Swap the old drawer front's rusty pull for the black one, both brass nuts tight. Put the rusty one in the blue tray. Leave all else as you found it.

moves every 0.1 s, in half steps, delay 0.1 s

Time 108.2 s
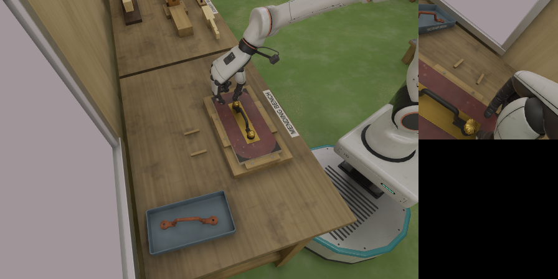C554 R505670416501600500405501470015t517540677i522591678m509562605r486558594l470556585e619562388

R526498441t509502500
R556498467t517507500
R577498500t519516499
R549498534t504506499
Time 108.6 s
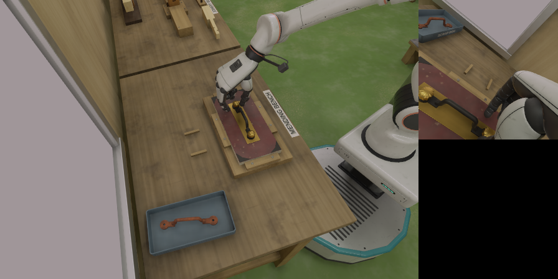C554 R514669409499600501405499470016t522539677i522591678m509562606r486557594l470556585e629559383

R510500550t498501500
R486502560t496499500
R479502567t497498500
R453502529i499485497
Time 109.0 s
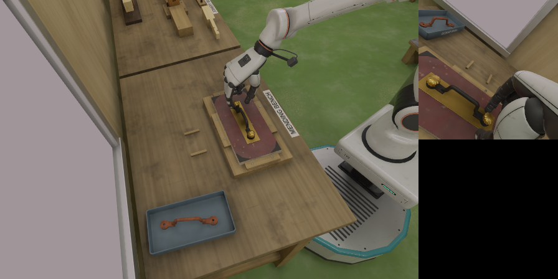C554 R515669419499600500405499470018t522542676i521601679m509562606r486558594l470556585e624561387

R425498486
R450500459i500499500
R494498448i500501501
R516496442
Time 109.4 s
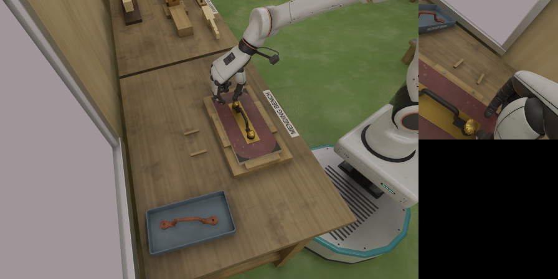C554 R505670417501600500405501470015t518540676i522591678m509561605r486558594l470556585e619562388

R526498441t508502501
R556498467t517508501
R575498502t517516499
R551498535t504506499
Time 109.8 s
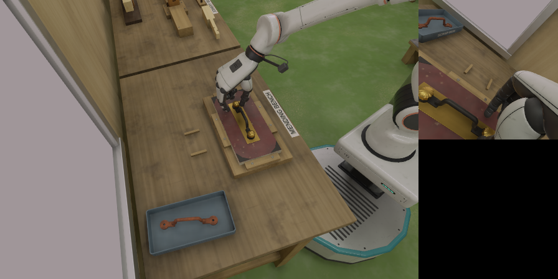C554 R514669409499600501405500470016t523539677i522592678m509561605r486558594l470556585e629559383

R508500548t498500500
R486500560t496498500
R479500567
R452502531i499485497
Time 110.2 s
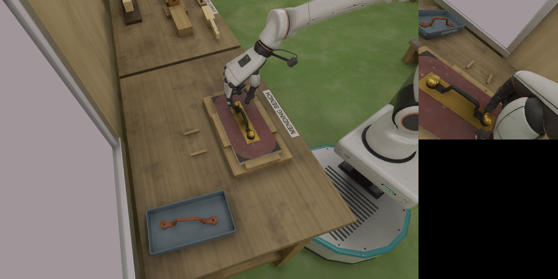C554 R515669419499600500405499470019t522541677i521601680m509562606r486558594l470556585e624561387

R425500486
R448500457i500499500
R495498446i500502500
R517496444
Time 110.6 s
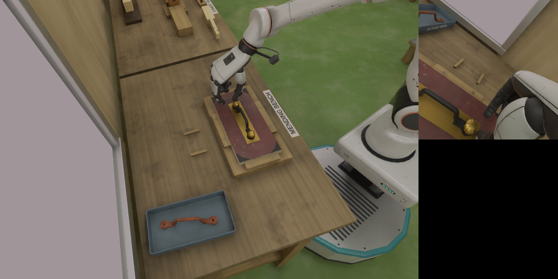C554 R505670416501600500405501470015t517540676i522591678m509561605r486558594l470556585e619562388

R526498441
R554498466t516508500
R577498500t517516499
R551498535t505506499
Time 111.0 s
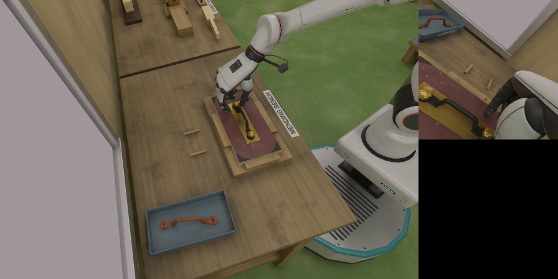C554 R512670409500600500405500470019t520537677i522592678m509562606r486558594l470556585e626560384

R510500550t499500500
R486500560t496498500
R477500567i498493499
R453502529i499485498
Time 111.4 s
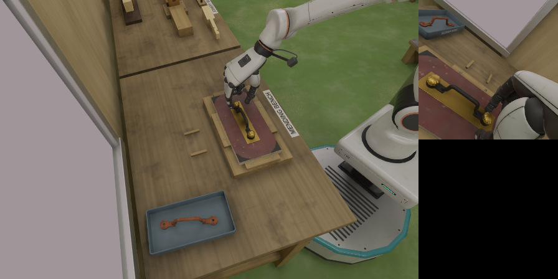C554 R515669419499600500405499470019t522541676i521601679m509562606r486558594l470556585e624561387

R425500486i500493499
R450500457i500499500
R496498451i500501500
R531496471
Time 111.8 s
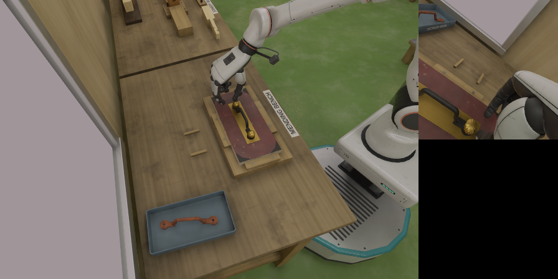C554 R505670417501600500405501470015t518540676i522591678m509561605r486558594l470556585e619562388

R545498487t508501501
R533498495t510503500
Rt506504500
Rt500501500
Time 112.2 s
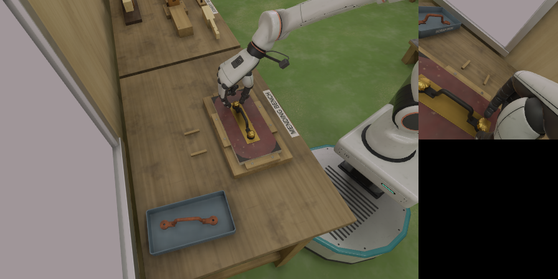C554 R512670414499600500404499470015t523541677i522591678m509562606r486558594l470556585e624560386

hold
R498498498t498499500
R479498494
R463500488
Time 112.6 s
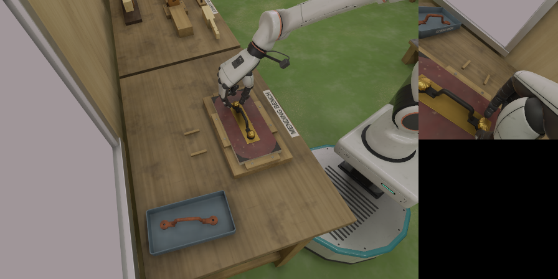C554 R511670414500600500404500471015t522540677i522591678m509562606r486558594l470556585e623561386

R477500470t499504499
R505500456t500513498
R546498477t502519497
R573498512t502517497
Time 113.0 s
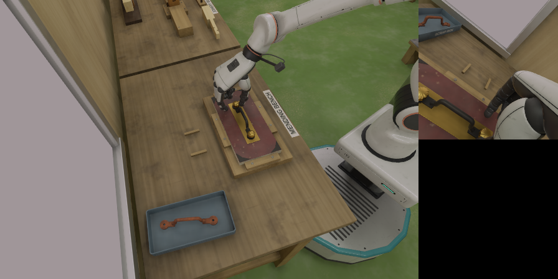C554 R509670408500600500404500470019t521536677i522591678m509562606r486558594l470556585e625560384

R552498539t500503499
R510500550t500497501
R488502561
R477500565t500497501
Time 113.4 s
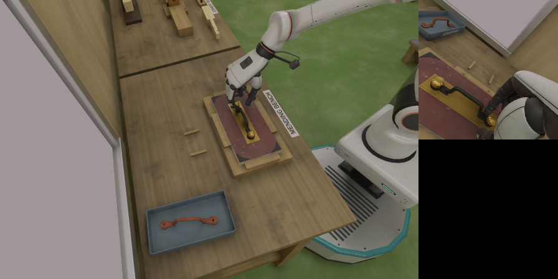C554 R516670414499600499405499469018t521543676i523603680m509562606r486558594l470556585e626560386

R453502529i500484498
R427500488
R452498460i500499500
R498498449i500502500
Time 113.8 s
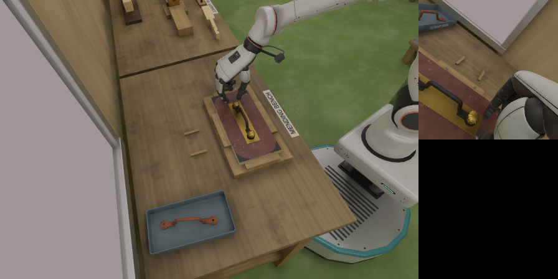C554 R505670419501600499404500470013t521541676i522589678m509561605r486558594l470556585e618563389

R525496449
R535498449t508502500
R544498469t513508500
R546498502t510511499
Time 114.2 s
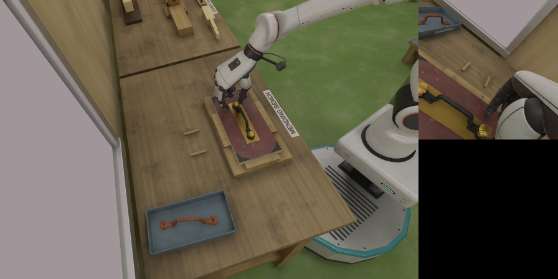C554 R511670410500600500405500470018t520537677i522591678m509562606r486558594l470556585e626560384

R536498530t502502500
R513498545t498499500
R491500553
R475502551i499491499
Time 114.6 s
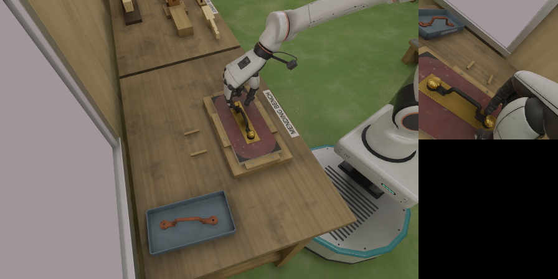C554 R515670415499600500405499470019t523541677i522601680m509562606r486558594l470556585e625560386

R462502522i500488498
R453498492i500496499
R467498466i500500499
R491498454i500502500
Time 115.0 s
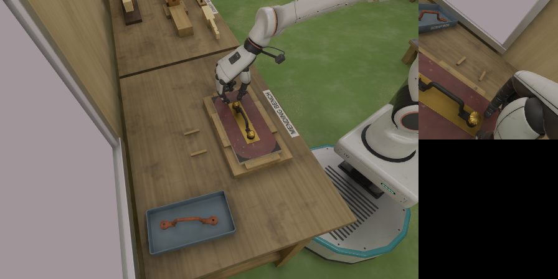C554 R507670418500600499404500470014t522541677i522590678m509562605r486558594l470556585e619562389

R514498450
R529498450t507504500
R543498471t513508500
R547498500t510511499
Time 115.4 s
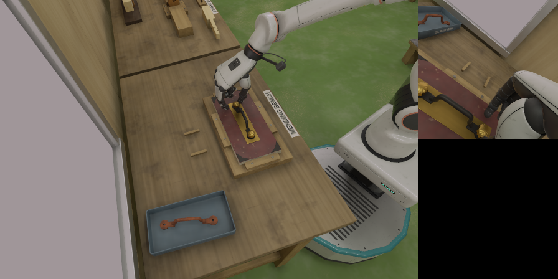C554 R510670411500600500405500470022t515533677i522591678m509562606r486558594l470556585e623561385

R536498530t502503499
R512500540498498498500t498500500
R486500526500484498500t497498500
R470500507502470498500i499493499
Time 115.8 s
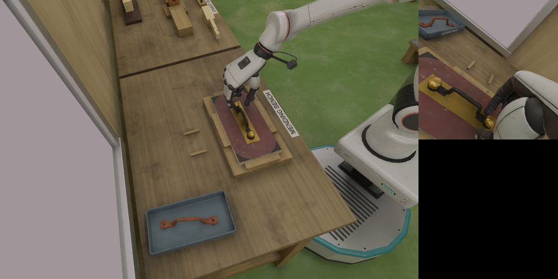C554 R515670414499600500405499468017t522542676i522599679m509562606r486558594l470556585e625560386

R478500498500464500500i499492499
R492500497498462500500
R500500500500462500500i500499500
R500500500500466500500i500501500
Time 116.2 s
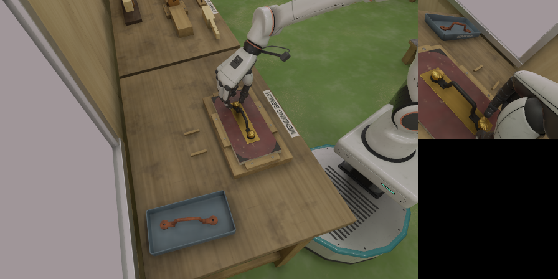C554 R512670414500600500416500446014t521541676i521591678m509561605r486558594l470556585e618563390

R502498498498480500500
R502498498
hold
hold
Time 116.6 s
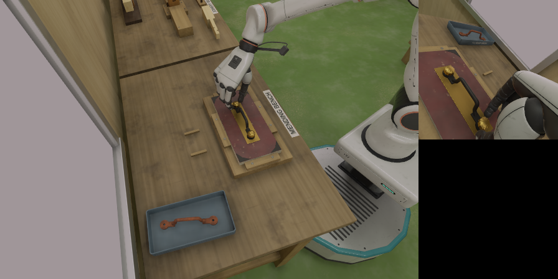C554 R512670414500600500426500433014t521541677i522591678m509562606r486558594l470556585e614564393

R502500498500500500500t500503500i500498500
Rt500508500i501492500
Rt500502500i500497500
Rt501506498i501494498m500500498r500500499l500500498
Rt501515495i502486495m500500495r500500496l501500496
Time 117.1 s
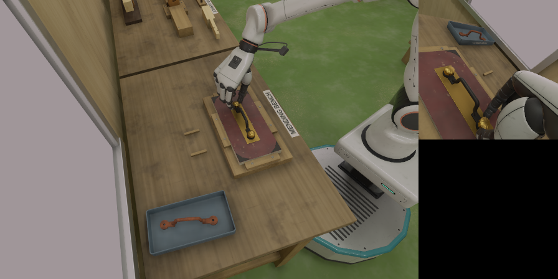C554 R512670414500600500426500433009t521544676i522588678m509562605r486557593l470556585e614564393

Rt502524492i503478492
Rm500500495r500500496l501501496
R500496498500502500500i504478493m500500495r500500496l501501496
R500496498500516500500t503523493r500500496
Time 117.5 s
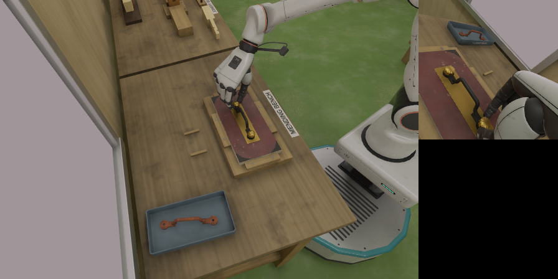C554 R512670414500600500425500433007t521546676i522586677m509562599r486557588l470556579e614564393

R500496500500532500500m500500496r500501496l500501497
R502496498502538500500i503479492m500500496r500501496l500501497
R502496498502538502500
R500498500502538502500t506524492m500500496r499501496l500501497
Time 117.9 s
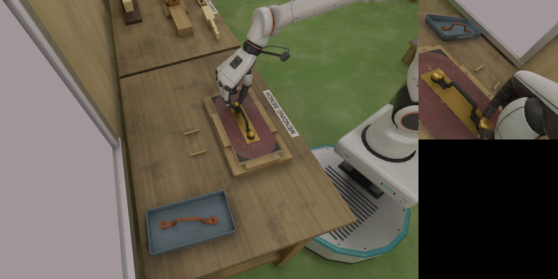C554 R512670414500600500412500452007t518546676i523586678m509562594r486558584l470558576e619562390

R500498500502538500500
R500496500502538500500t507524492m500501497r499501497l500501498
R500496500502538500500m500502498r500502498l500501499
R500496500502540502500
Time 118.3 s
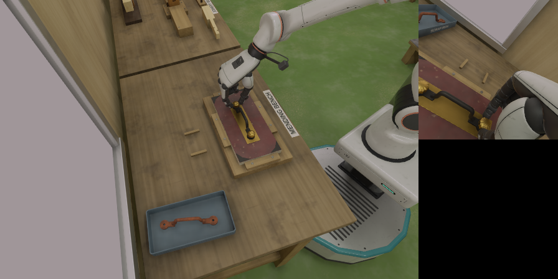C554 R512670414500600499401500483008t518545676i523586677m509563590r486559580l469559573e626560384

R502496500504538503500t509524493i502480493m500501499r500502499
R502498498502538500500
R501498496502536498500
R501498496502534498500
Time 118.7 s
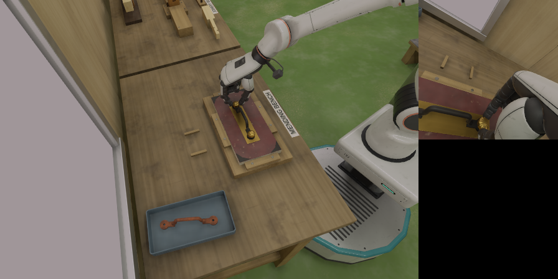C554 R512670415500600499401500512008t519545676i523585677m510564589r486561579l469559572e630559381

R501498496502532500500
R500498498502526500500t510525492
hold
hold
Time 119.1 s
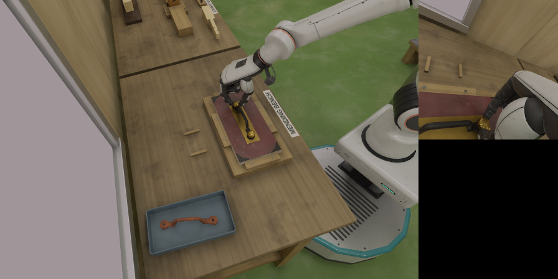C554 R512670414499600500404500530008t518545676i523585677m510564589r486561579l469559572e632559380

hold
Rt506514497i501489497
R500496500t501501500i500499500
Rt500499500i500501500
R502496500t500499500i500502500
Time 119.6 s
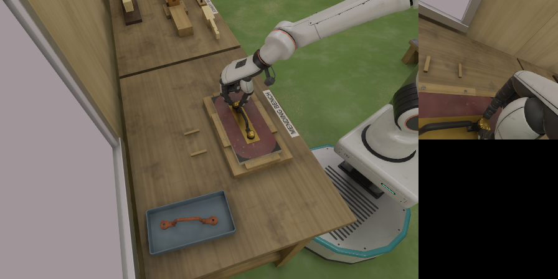C554 R511670414500600500404500529010t517543677i522586678m510564589r486561579l469559572e632559380

Rt501499500i500502500
Rt501498500i500502500
Rt502492500i499508500m500500503r500499502l500499502
Rt502492500i499509500m500498509r500497509l500499505
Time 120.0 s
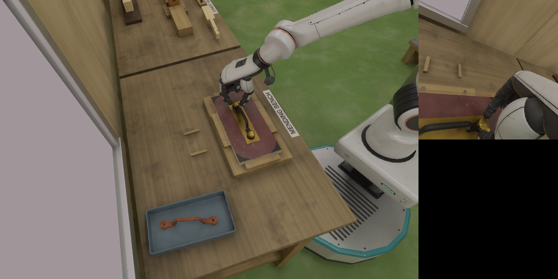C554 R511670414500600500404500530014t518541677i523589678m510564589r486561579l469559572e632558380

Rt502494500i499508500m500499506r500499507l500498505
Rt502498500m499499509r500499504l501497508
Rm499501505r500500503l501498506
Rm499501505l501499505
